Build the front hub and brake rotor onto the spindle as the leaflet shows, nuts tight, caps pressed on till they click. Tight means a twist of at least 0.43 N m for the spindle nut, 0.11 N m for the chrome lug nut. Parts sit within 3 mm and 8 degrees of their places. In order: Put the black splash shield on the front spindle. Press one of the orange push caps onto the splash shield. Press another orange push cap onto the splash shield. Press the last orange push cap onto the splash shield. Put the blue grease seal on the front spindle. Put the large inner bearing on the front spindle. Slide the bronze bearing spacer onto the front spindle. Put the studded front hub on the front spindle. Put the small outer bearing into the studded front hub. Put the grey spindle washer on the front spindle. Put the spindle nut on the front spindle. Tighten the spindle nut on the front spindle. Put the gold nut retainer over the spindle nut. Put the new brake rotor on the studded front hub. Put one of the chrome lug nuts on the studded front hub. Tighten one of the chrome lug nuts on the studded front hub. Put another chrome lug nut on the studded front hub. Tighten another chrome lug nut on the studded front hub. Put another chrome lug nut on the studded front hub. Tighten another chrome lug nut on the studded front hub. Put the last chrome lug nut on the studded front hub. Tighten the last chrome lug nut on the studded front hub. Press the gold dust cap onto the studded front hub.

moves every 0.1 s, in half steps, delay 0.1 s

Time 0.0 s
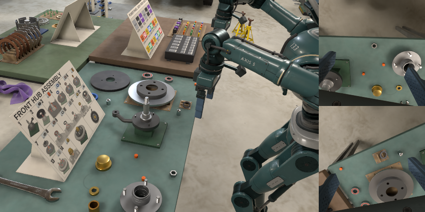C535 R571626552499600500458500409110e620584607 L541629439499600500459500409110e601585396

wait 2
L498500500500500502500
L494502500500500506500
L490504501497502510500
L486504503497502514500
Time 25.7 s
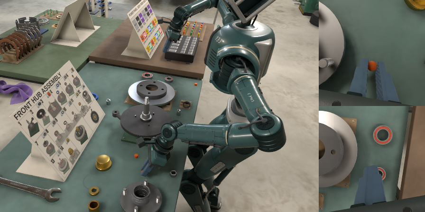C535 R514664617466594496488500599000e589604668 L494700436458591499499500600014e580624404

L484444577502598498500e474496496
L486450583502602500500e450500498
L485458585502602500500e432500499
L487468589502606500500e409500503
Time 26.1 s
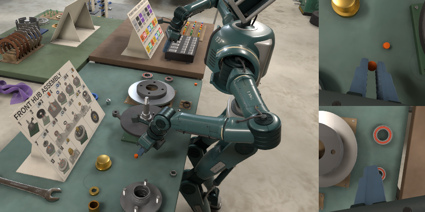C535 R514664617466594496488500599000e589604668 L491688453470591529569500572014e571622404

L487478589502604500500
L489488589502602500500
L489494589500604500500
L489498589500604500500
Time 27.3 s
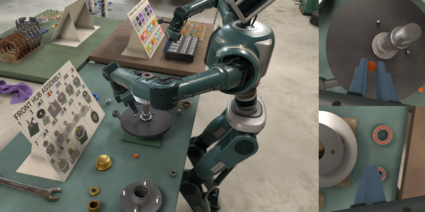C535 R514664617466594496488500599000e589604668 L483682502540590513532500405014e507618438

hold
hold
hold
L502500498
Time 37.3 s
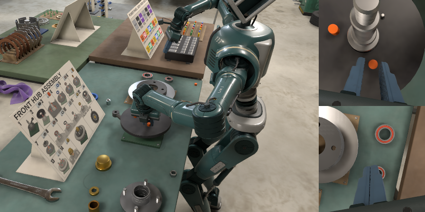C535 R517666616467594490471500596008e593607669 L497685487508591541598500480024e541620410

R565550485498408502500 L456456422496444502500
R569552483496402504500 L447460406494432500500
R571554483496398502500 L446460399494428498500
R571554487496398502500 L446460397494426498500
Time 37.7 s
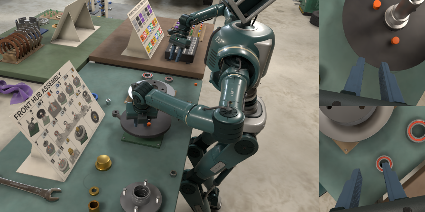C535 R530676613477593471422500562033e603616670 L488676471492592539598500520024e551620406

R573554490496398502500 L444458395494426498500
R575554490496398502500 L446458395494428498500
R577554492496398500500 L450462400494432498500
R577554494494398498500 L460470419494444498500
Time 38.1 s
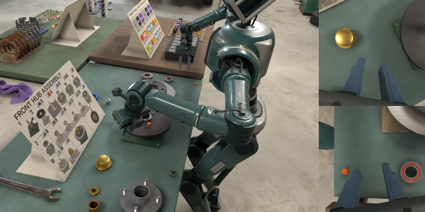C535 R547689611506592461401500484033e606619670 L475666447475593525570499572024e558621405

R575552496494400498500 L470478444496460500500
R560544499496416498500e462512501 L484488473498480500500e498496500
R544532499498438498500 L495496492
R524516500500468500500 L500502500
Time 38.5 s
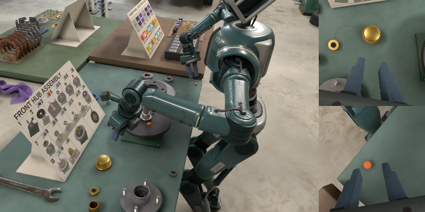C535 R560699610530591470429500430033e598621670 L472663439472594519555500584024e558620405

R506504500500488500500
R500500500500498500500
L500500500
R500502500
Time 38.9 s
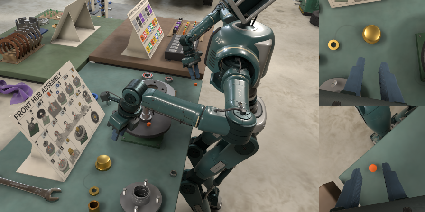C535 R561699610531591471432500426033e597621670 L471664439472594519555500583024e558620405

R502518498
R506536494
R506540496
R502536498e492516499
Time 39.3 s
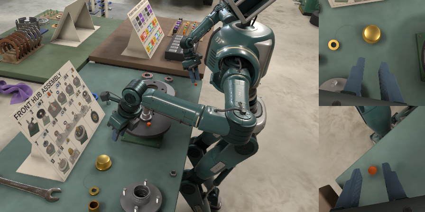C535 R562705610531591472432500426033e595622670 L471663439472594519555500583024e558620405

R500520500e498512500
R500508500
hold
R500500500500500500467
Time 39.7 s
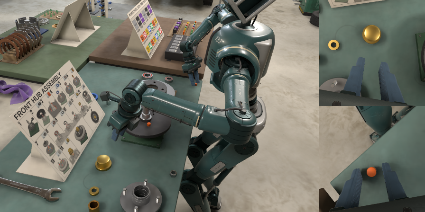C535 R562708610531591472432500426033e594624670 L471663439471594519555500583024e558620405

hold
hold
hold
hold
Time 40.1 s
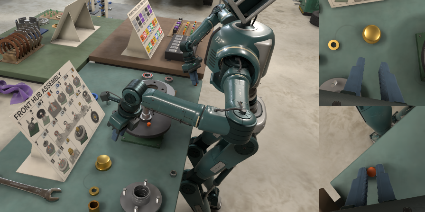C535 R562708610531591472432500426014e594624670 L472663439472594519555500583024e558620405

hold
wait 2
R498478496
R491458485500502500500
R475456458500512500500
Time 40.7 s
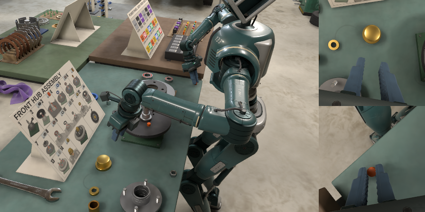C535 R562705609531591471432500427014e595624670 L471663439472594519555500583024e558620405

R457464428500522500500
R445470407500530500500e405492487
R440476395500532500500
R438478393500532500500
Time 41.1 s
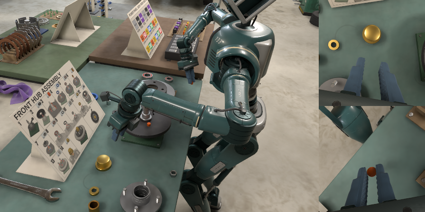C535 R551697590525591467419501441014e576622667 L472664439471594519555500583024e558620405

R438478393498532500500
R436478393498532502500
R436480391498532502500e397496436
R436480393498534502500e405492430
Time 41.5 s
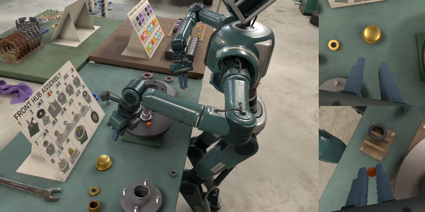C535 R537692568517591462408501461014e553622656 L471663439471594519555500583024e558620405

R434478393500534500500e410490423
R434478393500532500500
R434478393500532502500
R434478395498534502500
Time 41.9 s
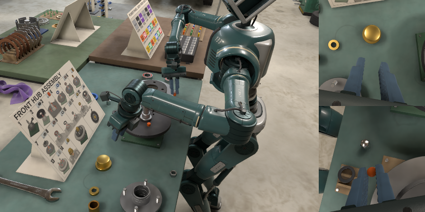C535 R524688545508591459401501484014e535620638 L471664439472594519555500583024e558620405

R432478394498534502500
R436480397500532502500e451486404
R434478395500532502500e458486398
R437480401500530502500e468490401
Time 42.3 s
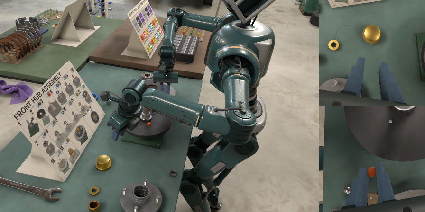C535 R510683523497591458400500508014e524618618 L471663439471594519555500583024e558619405

R445486413500528500500e477492408
R460506441500520502500
R478522470500510502500
R489520491
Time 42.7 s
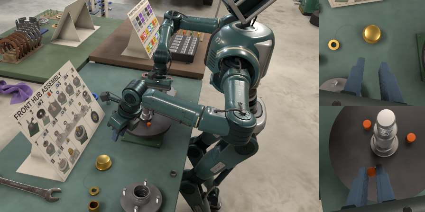C535 R502683509491591459402500522014e521618603 L472663439471594519555500583024e558620405

R496510498
hold
R500500500
hold
R498500504
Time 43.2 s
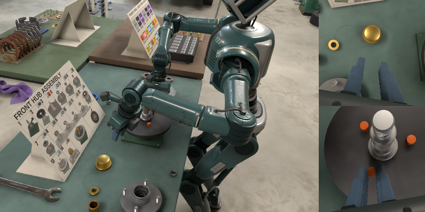C535 R502685509491591459402500522014e521619603 L471663439471594519555500583024e558620405

R500502504
R500510504
R500516502
R500518500
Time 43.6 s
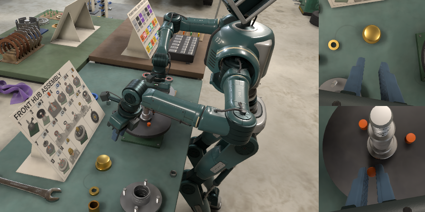C535 R501686509491591459402500522014e521620603 L472663439471594519555500583024e558620405

R500518500
R500520500
R500518500
hold
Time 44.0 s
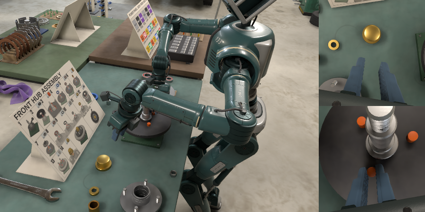C535 R501688509490590458402500522014e521621603 L472663439471594519555500583024e558620405

R500518500
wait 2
R500512500
R500506500
R500498500
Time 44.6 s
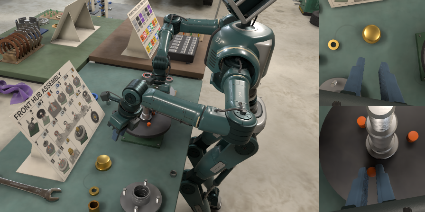C535 R501688509490590458402500522014e521622603 L472663439471594519555500583024e558620405

R500494500
R500492500
hold
hold
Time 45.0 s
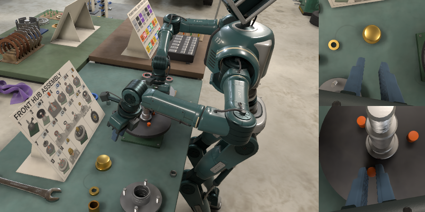C535 R501688509491591459402500522014e521621603 L471663439472594519555500583024e558620405

R500496500498500500510
R500498502
hold
R500504502
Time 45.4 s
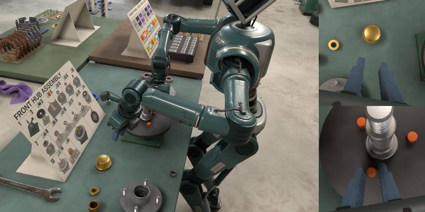C535 R501688509491591459402500522024e521621603 L472663439471594519555500583024e558620405

hold
hold
hold
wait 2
R501482510500504500500 L502504524500498502540
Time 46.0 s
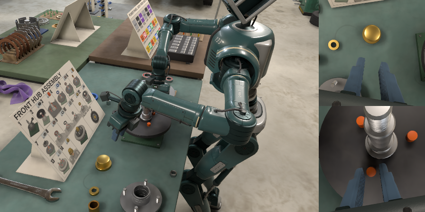C535 R501688509491591459402500522024e521621603 L471663439472594519555500583024e558620405

R502464526502508500500 L506508553502496502540
R505462561502520500500 L512512583502494504540
R507472593502530500500 L514516603502492504540
R509478611502536498500 L515518616504492504540
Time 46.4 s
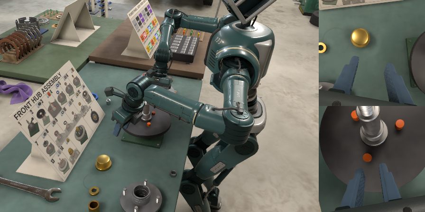C535 R502681521485591461406500535024e524615614 L473666455468593518551501586051e554620406

R511480615504538498500 L515518618504492504537
R513482615504538498500e547468594 L509516615504492504500
R511480619504540498500e555468591 L503514617504492506500
R511480619502540496500e563476589 L491512618504492506500
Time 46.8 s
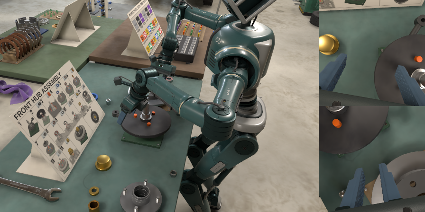C535 R505677546476592468420500560024e533609634 L475669480464591519546500589087e541620410

R513480619502538496500 L481508617504492506500e395500556
R513478619504538498500 L469504614504492504500e394496570
R513478621504540498500 L461502613504492506500
R513480619502538496500 L457500611504492506500
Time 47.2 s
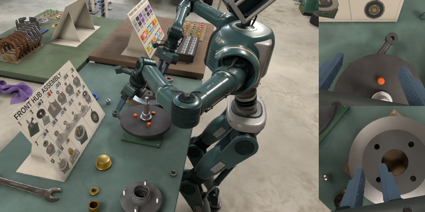C535 R508672568470592476438500578024e546606648 L471671501460590518542500591088e524620420

R513480621502538496500 L455500613502492506500
R513480619504538496500e598500554 L451504609502492506500
R513480619504540496500e597504544 L448512604504492506500
R515478616502538496500e598510536 L440524596504492506500
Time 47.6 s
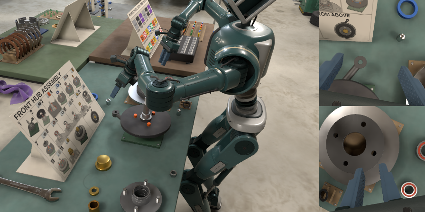C535 R511668593466593486462500593024e566606662 L460671525455588517536501593088e505622441

R513480611502536496500 L433536591504492506500
R511484589502530496500 L428548579502492506500
R507488563502520498500 L424558568502492506500
R504494532500510500500 L421562562502494506500
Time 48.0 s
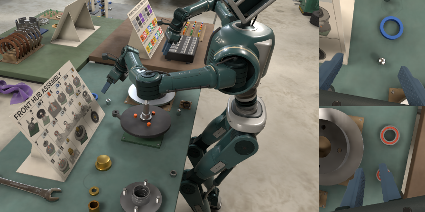C535 R514664616466594495487500599024e588610669 L444681546450586515529500596088e495628467

R501498512500504500500 L421562562501494508500
L421564562503492508500
R498500500 L423560556504492506500
L436548543502494506500
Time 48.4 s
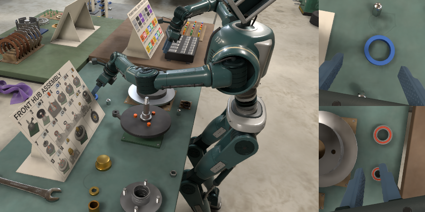C535 R514663617466594496488500599024e589610669 L428694559446583513524500597088e496636489

L455534531
L477518514
hold
hold
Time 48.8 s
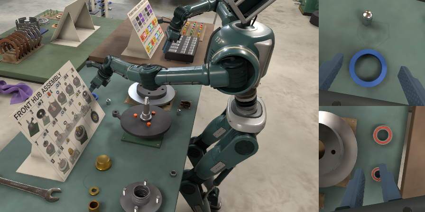C535 R514663617466594496488500599024e589610669 L422699564445582513523500597088e498639500

hold
hold
hold
L498518500
L498536500
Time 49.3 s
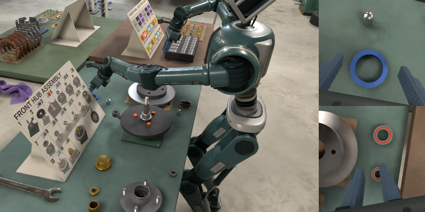C535 R514663617466594496488500599024e589610669 L421699564444582513523500597088e498639500

L498542500
L498532500
L500520500
hold
